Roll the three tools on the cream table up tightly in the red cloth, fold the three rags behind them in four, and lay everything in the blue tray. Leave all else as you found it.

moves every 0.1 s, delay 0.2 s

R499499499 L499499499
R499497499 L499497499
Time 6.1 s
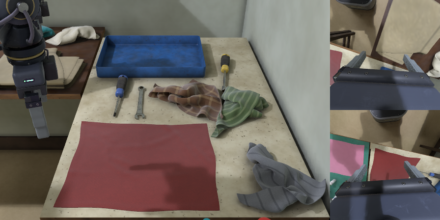C536 R440603382500600500470500595110e382568334 L403616495500600500470500595110e336569454

R499492499e501493501 L499492499e501493500
R499485499e501484500 L500484499e501484500
R499477499e501478500 L500477499e501478500
R499472499e502479502 L499472499e502478501
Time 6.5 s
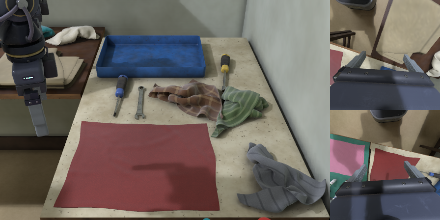C536 R440600382500600500470500595110e382565334 L403613495500600500470500595110e336566454

R500473499e502479503 L499472499e502479500
R500474499e501479502 L499473499e502479500
R499478499e501479501 L499478499e502479500
R499478499e500478500 L500478499e501478500
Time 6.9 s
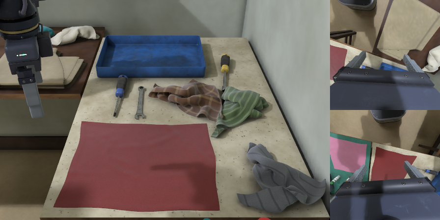C536 R440589382500600500470500595110e382556335 L403602495500600500470500595110e337557454

R499479499e500478500 L499479499e501479501
R499477499e501479501 L499477499e501479501
R499478499e501480501 L499477499e501479500
R499478499e501479501 L499478499e501479500
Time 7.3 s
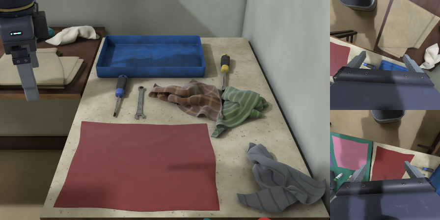C536 R440580382500600500470500595110e382546335 L403593495500600500470500595110e337548454

R499482499e500478499 L499482499e500478500
R499490499e500483498 L499489499e500484501
hold
hold
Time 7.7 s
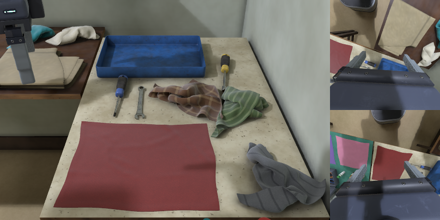C536 R440573382500600500470500595110e382538334 L403586495500600500470500595110e336540454

hold
R499498499
hold
R499500499500499500500 L499499499500501500500
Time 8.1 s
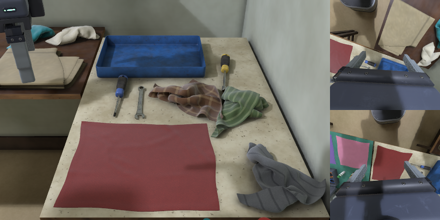C536 R440573382500600500470500595110e382538334 L403586495500600500470500595110e336539454

R498501500500497500500 L499500499500503500500
R496503501500494500500 L500502498500506500500
R493506502500490500500 L500503498500510500500
R491509503500486500500 L499504498500513500500
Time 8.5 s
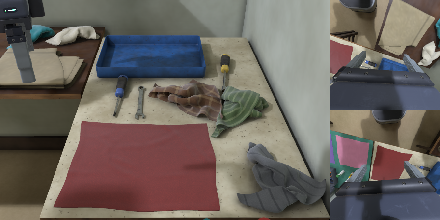C536 R439574382500600500466500594110e382537334 L403586494500600500474500597110e336539454

R490511504501484500500 L499505498500516500500
R489512504501482500500 L500505498501518499500
R489512504500482500500 L500506498501519499500
R489512504500482500500 L499506498500518500500
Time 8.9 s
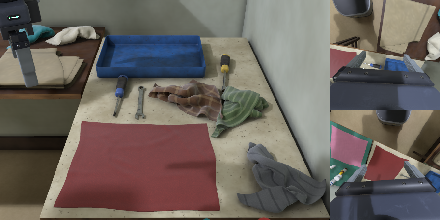C536 R436579384500600500446500584110e380536331 L403589494500600500496500600110e335539455

R490513505500482500500 L499506498500518500500
R490512504500482500500 L500506497500518500500
R489512504500482500500 L500505497500518500500
R489512504501482499500 L500506498500518500500
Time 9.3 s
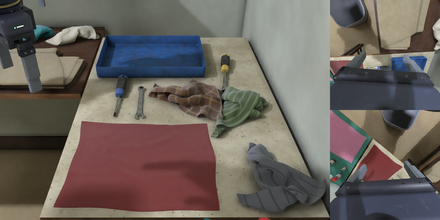C536 R432584387500600500426500568110e379535329 L403592494500600500522500598110e334539455

R489512504501482500500 L500506498500518500500
R489512504500482500500 L499506498500518500500
R490512505500482500500 L499506497500518500500
R489512505500482500500 L499506497501518500500
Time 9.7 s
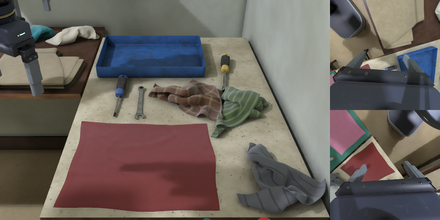C536 R428590389500600500411500546110e378535328 L403595493500600500546500589110e334540456

R489512504500482500500 L500505498501518500500
R489512504500482500500 L500506498500518500500
R490512504500482500500 L500506498500518500500
R490512505500482500500 L500506498500518499500
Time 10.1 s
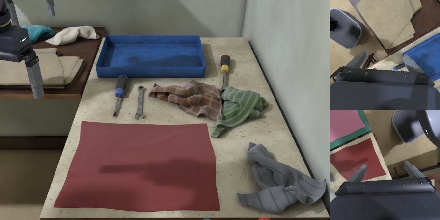C536 R423595391500600500402500522110e378535327 L403598493500600500568500573110e333540457

R490512504500482500500 L499506498500518499500
R489513504501482500500 L499506497500518500500
R489513504501482500500 L500506497500518500500
R489511504500483500500 L500506498500517500500
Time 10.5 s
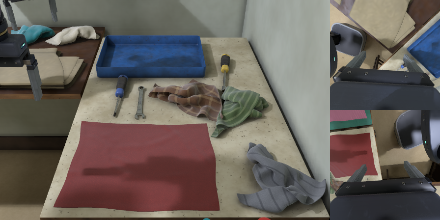C536 R420600393500600500400500496110e379535326 L403600492500600500585500553110e333540458

R491510504500485500500 L499505498500515500500
R493508503500488500500 L499503498500512500500
R495505501500492500500 L500502498500508500500
R497503500500495500500 L500501499500505500500
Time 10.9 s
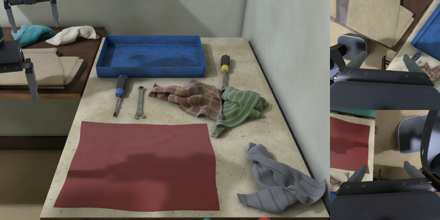C536 R416605395500600500403500474110e379535327 L404603491500600500594500534110e332540458

hold
hold
hold
hold
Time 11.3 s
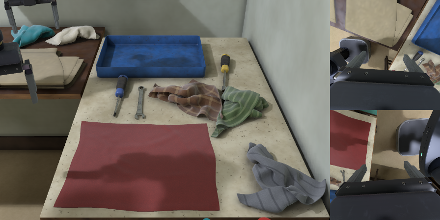C536 R415606396500600500405500470110e380535327 L404603491500600500596500529110e332541459

R499499499 L499498499
R499498498 L498498498
hold
L499498498
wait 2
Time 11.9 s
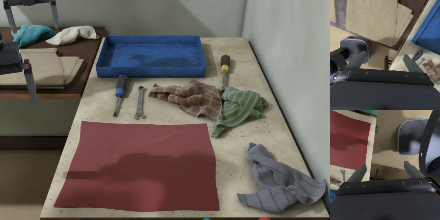C536 R415605395500600500405500470110e380535326 L403603491500600500596500530110e332540458

R499499499
B505503497
B514507492
B525512485
B535517479
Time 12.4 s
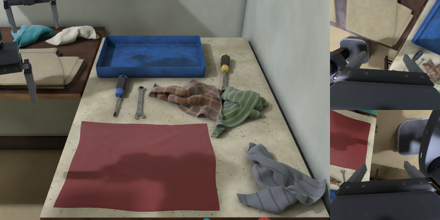C536 R416605395500600500405500470110e381535328 L405603491500600500596500529110e335540460

B543521475
B551524470
B556526467
B562529463
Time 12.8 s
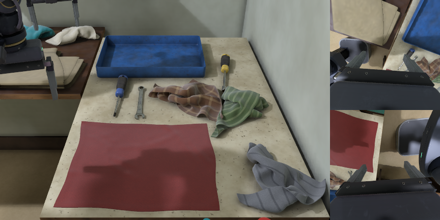C536 R431605401500600500403500476110e392535336 L425603497500600500597500523110e355541471

B563530463
B564530462
B562529464
B560528465
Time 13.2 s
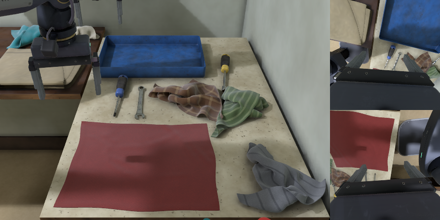C536 R455606407500600500401500487110e410535346 L460603503500600500599500513110e388541485

B555526468
B547522472
B539518477
B530515482
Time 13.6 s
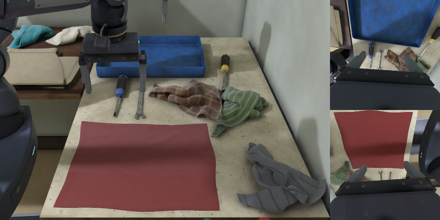C536 R478606410500600500400500496110e426535354 L492603506500600500600500503110e417540494

B519510489
B509505494
hold
hold
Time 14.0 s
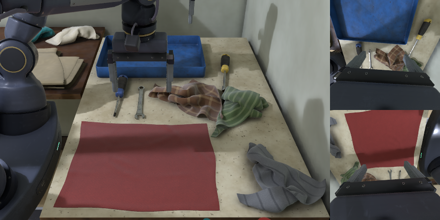C536 R489605411500600500400500501110e433535356 L507603506500600500600500499110e429540496

hold
hold
hold
hold
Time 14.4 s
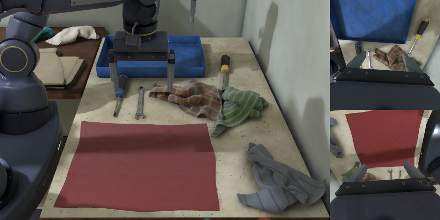C536 R488605411500600500400500501110e433535356 L507603506500600500600500499110e429540496

R498501502500500500460
R498504507500500500460
R497508515500500500460
R496511521
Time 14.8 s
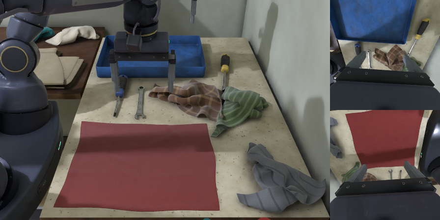C536 R488606412500600500400500501110e434535357 L507603506500600500600500499110e429540496

R495514527500500500460
R494516529500500500460
R494518532501500500465
R494518532
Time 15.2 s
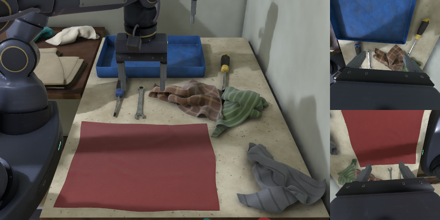C536 R487611421499600500400500501070e438537364 L507603506500600500600500499110e429540496

R494517532
R494518532
R495517532
R495517532500500499500
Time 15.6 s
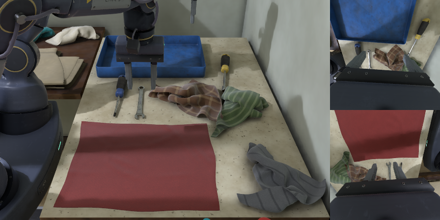C536 R485619434499600500400499501038e442541374 L507603506500600500600500499110e429540496

R494518532
R494518532
R495517531
R495517531
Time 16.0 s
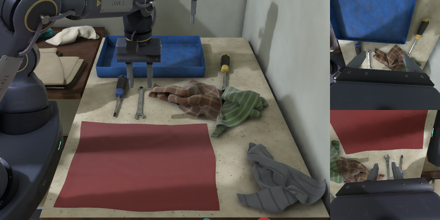C536 R483626448500600500400500501038e445546385 L507603506500600500600500499110e429540496

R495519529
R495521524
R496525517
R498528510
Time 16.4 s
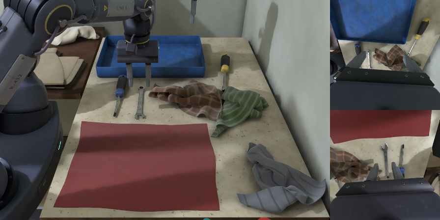C536 R482634461500600500400500501038e447553396 L507603506500600500600500499110e429540496

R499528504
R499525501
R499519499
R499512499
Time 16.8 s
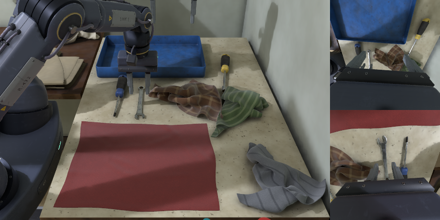C536 R481645465500600500400500501038e449558400 L507603506500600500600500499110e429540496

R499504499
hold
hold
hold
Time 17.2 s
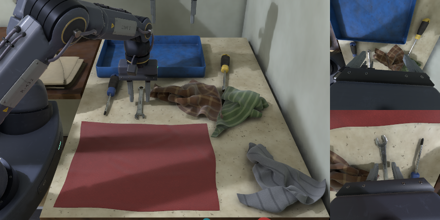C536 R481650465500600500400500501038e450559401 L507603506500600500600500499110e429540496

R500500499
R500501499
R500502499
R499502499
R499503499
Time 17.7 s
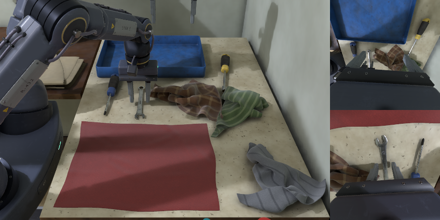C536 R481650465500600500400500501038e450559401 L507603506500600500600500499110e429540496

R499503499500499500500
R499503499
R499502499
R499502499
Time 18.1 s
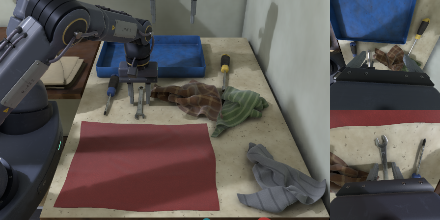C536 R481652465500600500400500500038e450559401 L507603506500600500600500499110e429540496

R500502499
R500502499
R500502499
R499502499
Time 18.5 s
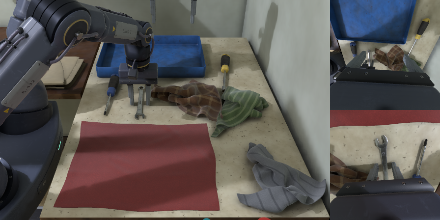C536 R482653465500600500400500500038e451560401 L507603506500600500600500499110e429540496

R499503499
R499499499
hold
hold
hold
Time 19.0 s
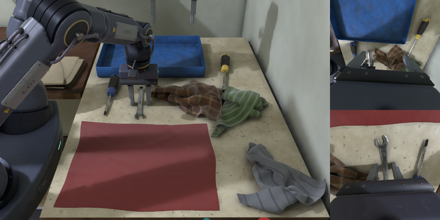C536 R482653465500600500400500500038e451560401 L507603506500600500600500499110e429540496

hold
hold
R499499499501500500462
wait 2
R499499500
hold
